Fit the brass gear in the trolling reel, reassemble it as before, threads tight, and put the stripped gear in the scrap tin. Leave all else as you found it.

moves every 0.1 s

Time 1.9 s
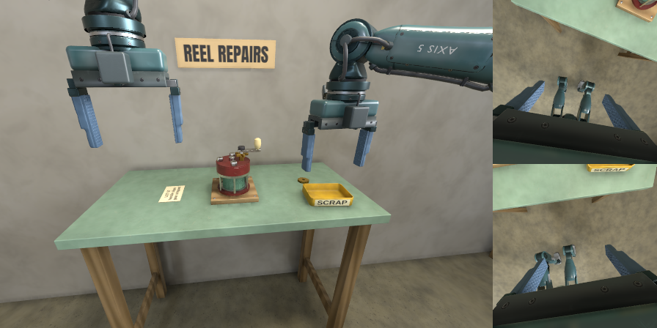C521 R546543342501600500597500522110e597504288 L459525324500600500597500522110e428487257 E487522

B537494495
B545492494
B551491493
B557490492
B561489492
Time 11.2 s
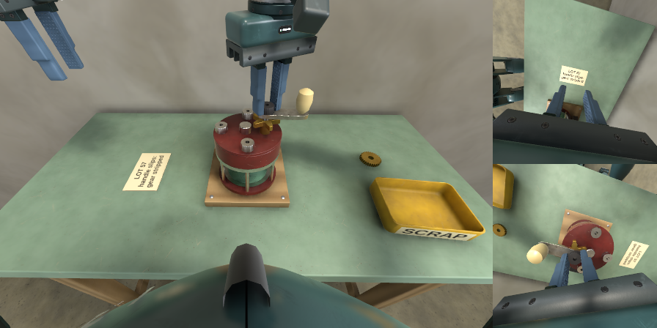C545 R510546320500600500418500442022e579494291 L433533325500600500500500600034e392492263 E500546

R500499501500442499500e501512509
R500499501500442499500
R500499501500441500500
R500499501500441500500e500512507
R500499501500442500500
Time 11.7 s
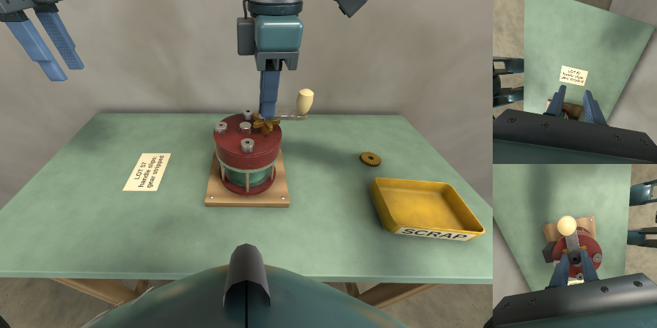C545 R510546320501600500504500400022e580502296 L433533325500600500500500600034e392492263 E500546

R500499501500442500500
R500499501500442500500
R500499501500441500500e498510506
R500499501500441499500e498502502
R500499501500442499500e498499500
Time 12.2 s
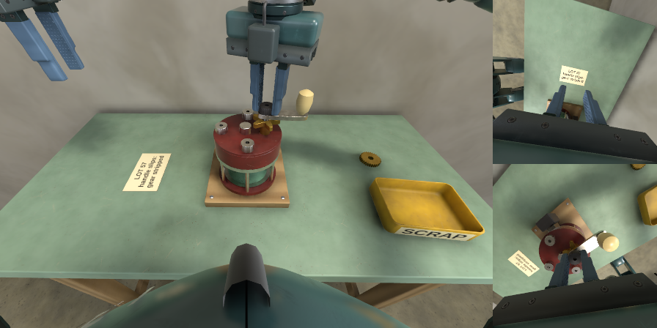C545 R510546320500600500595499470022e580508299 L433533325500600500500500600034e392492263 E500546

R500499501500442499500e499501500
R500499501500441499500e499498499
R500499501500445499500
R500499501500466500500
hold
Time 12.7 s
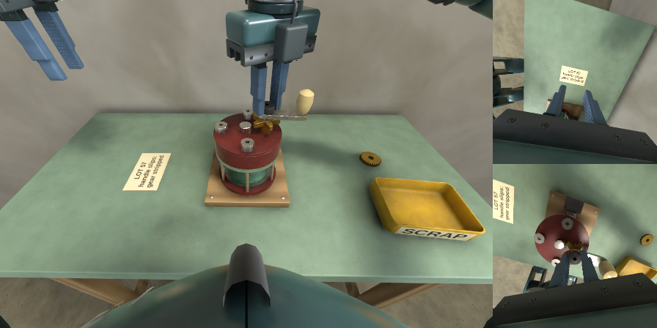C545 R510546320500600500585500553022e580509300 L433533325500600500500500600034e392492263 E500546

hold
hold
R500500500500500500500
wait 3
R500499500500525500510e500484492
R500499500500550500500
R499499500500558500500e499481490
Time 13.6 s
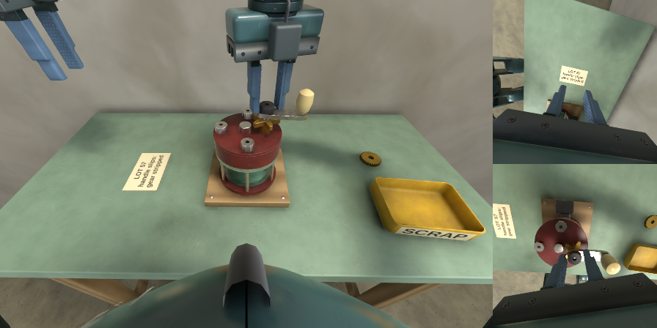C545 R510545320501600500598499518032e580504297 L433533325500600500500500600034e392492263 E500546

R499500500500558500500
R500500500500558500500
R500500500500558500500
R500500500500559500500e498484490
R500500500501559500500
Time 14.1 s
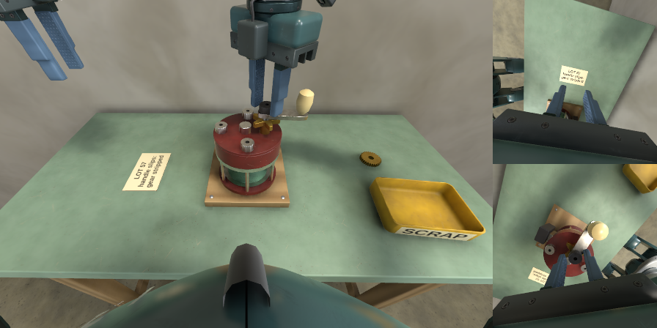C545 R510546320501600499560499420032e579496293 L433533325500600500500500600034e392492263 E500546

R500499500501558500500
R500500500500558500500
R500500500500558500500
R500500500500558500500
R500500500501559500500
